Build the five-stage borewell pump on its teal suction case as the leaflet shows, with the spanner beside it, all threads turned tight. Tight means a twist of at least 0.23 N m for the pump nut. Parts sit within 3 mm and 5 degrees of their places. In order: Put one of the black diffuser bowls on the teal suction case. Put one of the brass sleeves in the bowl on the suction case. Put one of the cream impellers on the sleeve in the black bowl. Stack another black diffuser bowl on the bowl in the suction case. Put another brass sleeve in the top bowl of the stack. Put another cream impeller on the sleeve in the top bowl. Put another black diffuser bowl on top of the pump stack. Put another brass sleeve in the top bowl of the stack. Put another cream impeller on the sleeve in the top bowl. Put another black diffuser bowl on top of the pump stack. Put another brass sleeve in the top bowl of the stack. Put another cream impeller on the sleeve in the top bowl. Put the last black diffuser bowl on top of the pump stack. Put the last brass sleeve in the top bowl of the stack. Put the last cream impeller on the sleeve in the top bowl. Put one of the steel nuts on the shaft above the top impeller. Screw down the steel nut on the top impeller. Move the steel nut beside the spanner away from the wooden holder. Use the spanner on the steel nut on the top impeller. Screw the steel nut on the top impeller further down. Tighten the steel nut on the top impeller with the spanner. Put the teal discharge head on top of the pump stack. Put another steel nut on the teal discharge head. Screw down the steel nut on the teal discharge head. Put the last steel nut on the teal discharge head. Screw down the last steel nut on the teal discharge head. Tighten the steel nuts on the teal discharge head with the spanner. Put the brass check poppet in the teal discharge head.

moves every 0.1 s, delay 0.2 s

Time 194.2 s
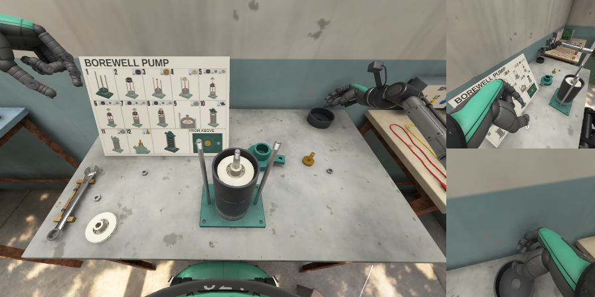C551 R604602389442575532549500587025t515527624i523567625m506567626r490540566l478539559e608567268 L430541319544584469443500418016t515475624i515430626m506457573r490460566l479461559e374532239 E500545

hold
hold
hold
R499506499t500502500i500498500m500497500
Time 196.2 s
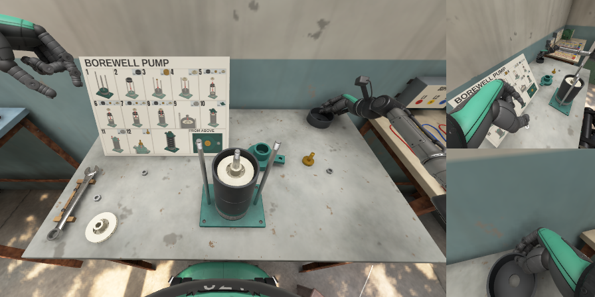C551 R603612390444576533550500586000t515542623i524552625m505554625r490540564l479539557e605569270 L430541319544584469443500418016t515475624i515430626m506457573r490460566l479461559e374532240 E500545

R485467484500497500500i492472483r500500497l500500498
R479462477500496500500t510548462m498472480r500500497l500500498
R475458473500495500500
R472457472500494500500r500501498l500501498
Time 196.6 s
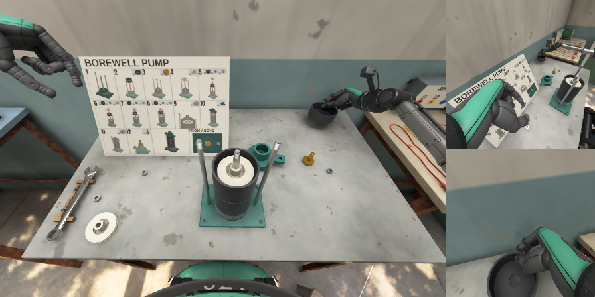C551 R598600384443576531548500588000t515542623i524552625m506554625r490540560l479539554e612566262 L430541319544584469443500418016t515475624i515430626m506457573r490460566l479461559e374532240 E500545

R471456472500494501500
R471456471500495501500
R472455471499495500500r499501498l500501499e516479485
R472455471499494500500
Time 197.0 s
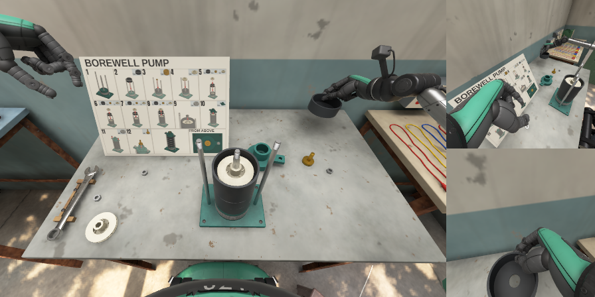C551 R587583373441576528542499591000t515542623i524552625m506554625r491541558l479540552e620561254 L430541319544584469443500418016t515475624i515430626m506457573r490460566l479461559e374532240 E500545

R471455471500494501500
R471456471500494501500r500502499l500501499
R471456471499494500500
R472456472499494500500
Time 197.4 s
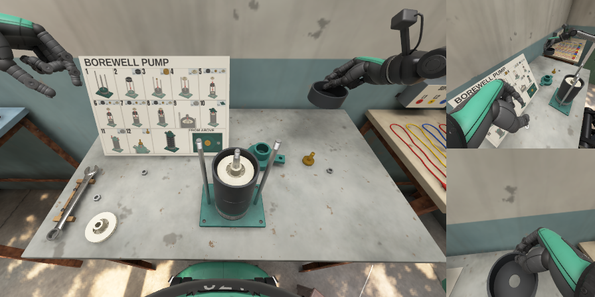C551 R576567362439576524536499593000t515542623i524552625m506554625r490542556l478541551e624554250 L430540318544584469443500418016t515475624i515430626m506457573r490460566l479461559e374532240 E500545

R471456472500494500500
R471457471500494501500
R470457471500494501500
R470457471499493500500
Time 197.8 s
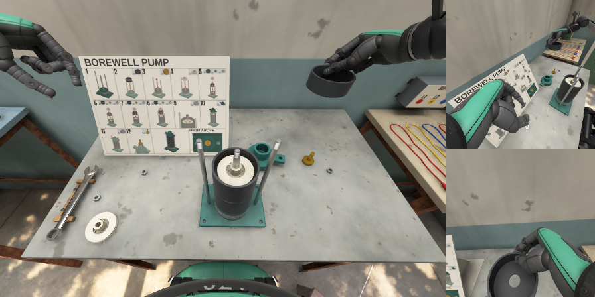C551 R563547349438576518528500596000t515542623i524552625m506554625r490543556l478542551e626548249 L430540318544584469443500418016t515475624i515430626m506457573r490460566l479461559e374532240 E500545

R469458471499492500500
R468460471500493500500
R467461470500493500500
R466462469500493500500
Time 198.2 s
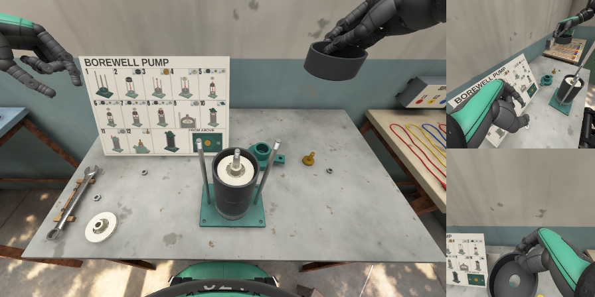C551 R552533338437576513520500598000t515542623i524552625m506554625r490543556l478542551e624546254 L430540318544584469443500418016t515475624i515430626m506457573r490460566l479461559e374532240 E500545

R465464469499493500500
R462470469499492500500t509548463m497471479
R459476468500490500500
R458488470500487501500
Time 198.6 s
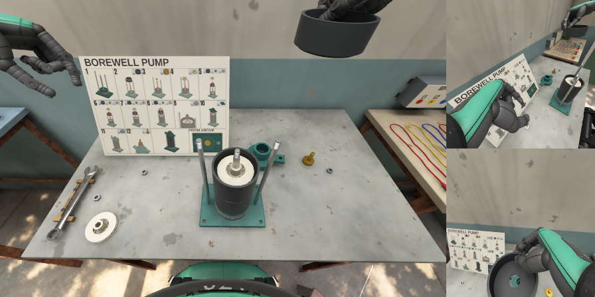C551 R538518326436577507511500599000t515542623i524552625m506554625r490543556l478542551e619543266 L430540318544584469443500418016t515475624i515430626m506457573r490460566l479461559e374532240 E500545

R460502474500485501500
R465517480499484501500
R469529485499482501500
R471539489500480500500e496525498
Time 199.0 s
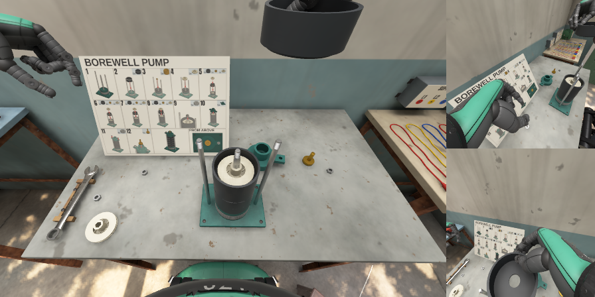C551 R521515314436576496493500600000t515542623i524552625m507554625r490543556l478542551e612541276 L430540318544584469443500418016t515475624i515430626m506457573r490460566l479461559e375532240 E500545

R473546491500480500500
R475548493500481501500
R476547493500483501500
R481538493500486500500
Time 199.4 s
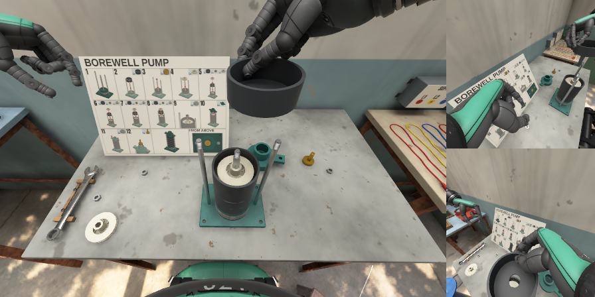C551 R510532309439576478466500594000t515542623i524552625m507554625r490543556l478542551e609550276 L430540319544584469443500418016t515475624i515430626m506457573r490460566l479461559e374532240 E500545

R488526492500491500500
R495514492
R499507493500499500500
R500503495
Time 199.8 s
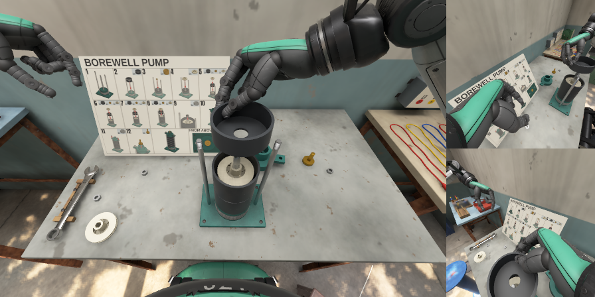C551 R503546305443576468450500587000t515542623i524552625m507554625r490543556l478542551e607560273 L430540318544584469443500418016t515475624i515430626m506457573r490460566l479461559e374532239 E500545

hold
R500500499
hold
hold
R499506500
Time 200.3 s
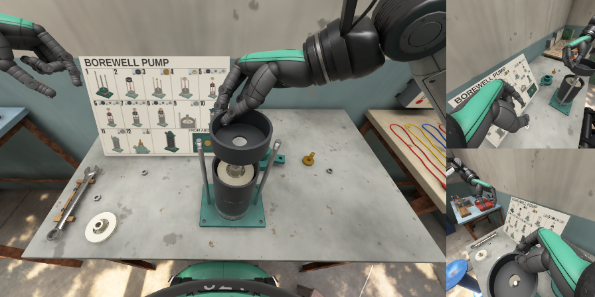C551 R503547303443576467450500587000t515542623i524552625m507554625r490543556l478542551e608561273 L430540319544584469443500418016t515475624i515430626m506457573r490460566l479461559e374532240 E500545

R497513500
R497522500
R499526500
R500525500
R501518500
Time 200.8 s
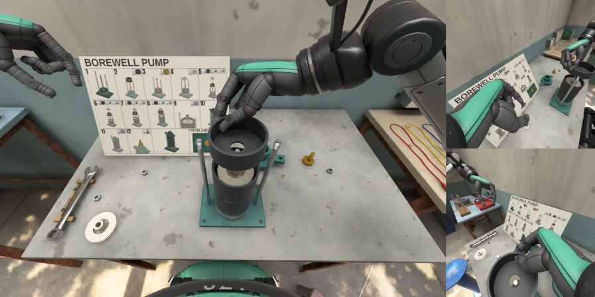C551 R502552303443576467450500587000t515542623i524552625m507554625r490543556l478542551e608563271 L430540319544584469443500418016t515475624i515430626m506457573r490460566l479461559e374532240 E500545

R500511499t510547464m497471478
R500506500
R500503500
hold
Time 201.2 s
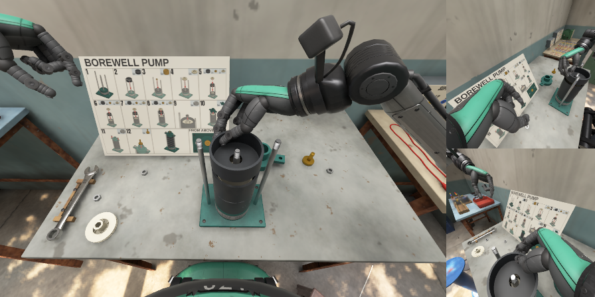C551 R502560303443576467450500587000t515542623i524552625m506554625r490543556l478542551e610565267 L430540319544584469443500418016t515475624i515430626m506457573r490460566l479461559e374532240 E500545

R500500500
hold
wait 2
R502501499
R503503499
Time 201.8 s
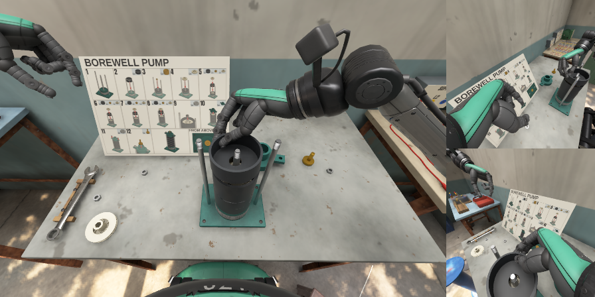C551 R502561303443576467450500587000t516542623i524552625m506554625r490543556l478542550e610566266 L430540319544584469443500418016t515475624i515430626m506457573r490460566l479461559e374532240 E500545

R502504500
R500504500
R500503500501500500500
R500501500502500500500
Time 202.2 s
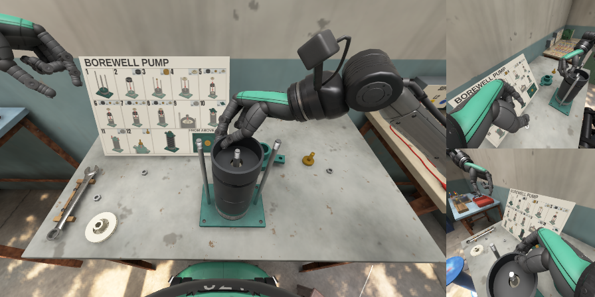C551 R503563303443576468450500587000t516542623i524552625m506554625r490543556l478542551e610566265 L430540319544584469443500418016t515475624i515430626m506457573r490460566l479461559e374532240 E500545

R501500499503500501500
R501500498503500501500
R501502499502500501500
R500504500
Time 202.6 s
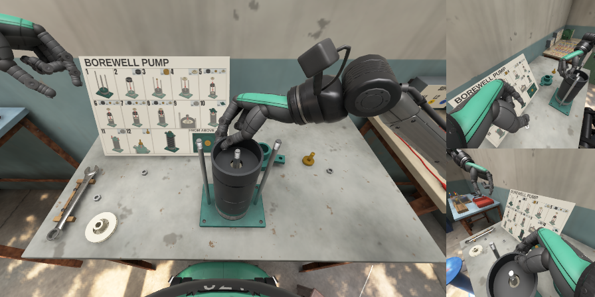C551 R503563303443576470450497587000t516542623i524552625m506554625r490543556l478542551e611566264 L430540319544584469443500418016t515475624i515430626m506457573r490460566l479461559e374532240 E500545

R500505500
R500499500
R500499500
hold
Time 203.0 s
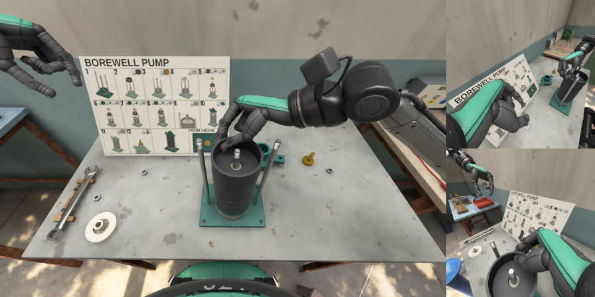C551 R503564303442576471450495587000t516542623i524552625m506553625r490543556l478542551e612567263 L430540319544584469443500418016t515475624i515430626m506457573r490460566l479461559e374532240 E500545

hold
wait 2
Rt506541474i493477487m498476484
Rt502517493i497491496m499490495
Rt500499500i500501500m500501500
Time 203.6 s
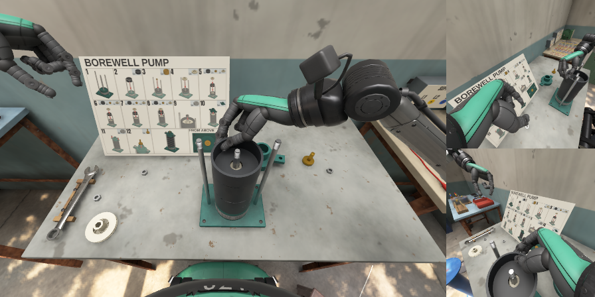C551 R503564303442576471450496587000t516542623i524552625m506553625r490543556l478542551e612566263 L430540319544584469443500418016t515475624i515430626m506457573r490460566l479461559e374532240 E500545

Ri500501500
Rt500499500i500501500m501501500
Rt500499499i500502499m500501499
Rt500495499i500505499m500505499r500499501l500500501
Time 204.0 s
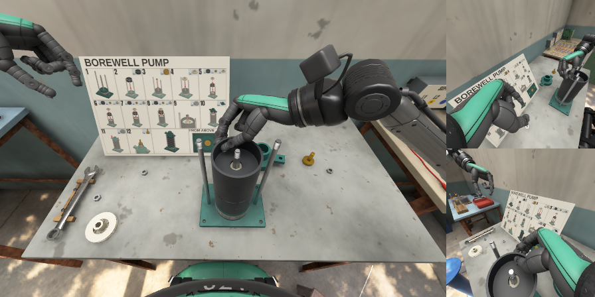C551 R503564303442576471450496587001t516539624i524554626m506555625r490543556l478542551e612566263 L430540319544584469443500418016t515475624i515430626m506457573r490460566l479461559e374532240 E500545

Rt500491500i500508500m500509500r500498504l500498504
Rt500493501i500506501m500507501l501497504
Rm500502501r500499506l501499503
Rr500499505l500500502
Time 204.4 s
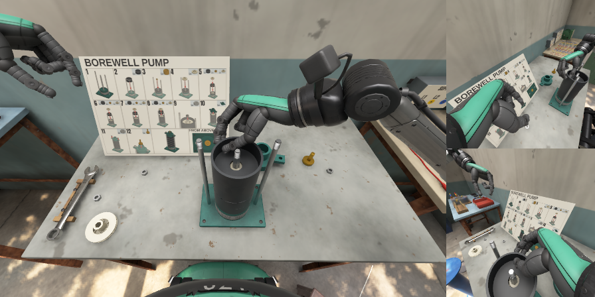C551 R503564303442576471450496587014t515533623i524561625m506563625r490541558l478541553e612566263 L430540319544584469443500418016t515475624i515430626m506457573r490460566l479461559e374532240 E500545

Rr500499504l500500502
Rt500501500r500500502
Rr500500502l500500502
Rr500500502
